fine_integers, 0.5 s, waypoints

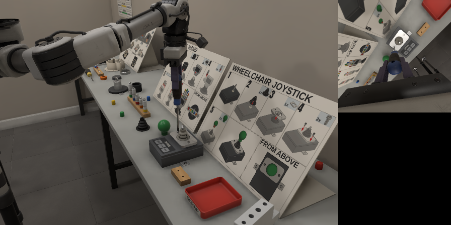R 667 -291 234, 0 0 -100, -76 -65 0, 31. Base. Camera 172 -987 541, 50 75 -43, 82 -57 -4
66656,-29077,23375,-28553,13056,15,3101,0,0,0

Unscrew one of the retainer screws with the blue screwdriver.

66768,-29150,22982,-31418,203,33,2244,3,5,0
